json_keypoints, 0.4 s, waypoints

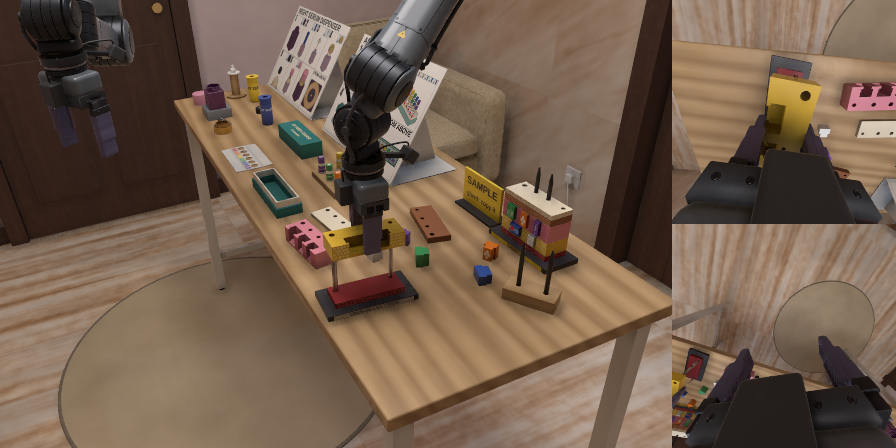R 390 42 1110, 0 0 -100, 0 -100 0, 94. L 212 478 949, 0 0 -100, -63 -78 0, 49. Base. Camera 937 906 1481, -71 -48 -51, -53 84 -5
{"right": {"points": [389.6, 42.5, 1229.6, 389.6, 99.4, 1109.6, 389.6, -14.6, 1109.6]}, "left": {"points": [211.7, 477.2, 1068.6, 189.8, 450.7, 948.5, 233.6, 504.5, 948.7]}, "base": [0.0, 0.0, 0.000]}

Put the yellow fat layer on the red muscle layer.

{"right": {"points": [389.5, 42.3, 1229.6, 389.6, 99.3, 1109.6, 389.6, -14.7, 1109.6]}, "left": {"points": [211.4, 477.7, 1033.8, 193.1, 455.7, 913.8, 229.8, 500.5, 913.9]}, "base": [0.2, -0.1, 0.000]}
